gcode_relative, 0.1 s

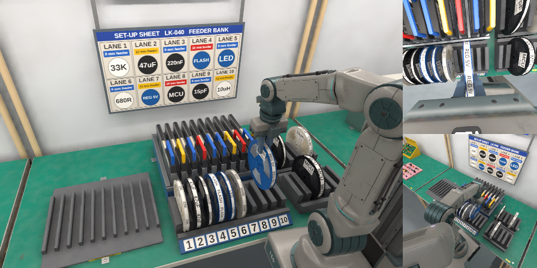R 146 -307 255, -1 -1 -100, -100 -10 1, 17. Base. Camera 507 362 827, -17 -80 -58, -98 19 3

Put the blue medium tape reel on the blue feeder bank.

G91 G1 X12.5 Y1.3 Z-7.7 A0.0 B0.0 C0.0 S0.0
